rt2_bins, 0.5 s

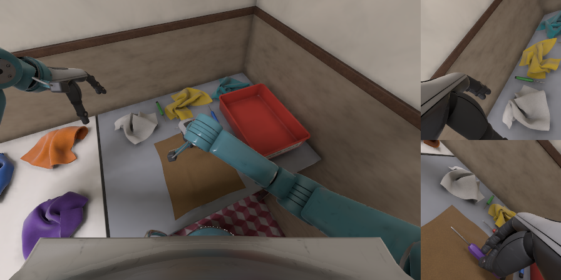R 447 73 67, 3 1 -100, 91 41 3, 5, tips 15 36 124, 21 56 126, 4 56 125. L 481 335 220, 0 0 -100, -100 0 0, 96, tips 15 12 123, 21 -106 124, 4 -106 125. Base. Head 0 57. Camera 143 0 555, 54 0 -84, 0 -100 0

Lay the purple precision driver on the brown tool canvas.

0 125 132 102 128 131 129 255 128 128 128 128 128 128 128 128 128 128 128 128 128 128 128 0 128 128 128 128 128 128 128 128 128 128 128 128 128 128
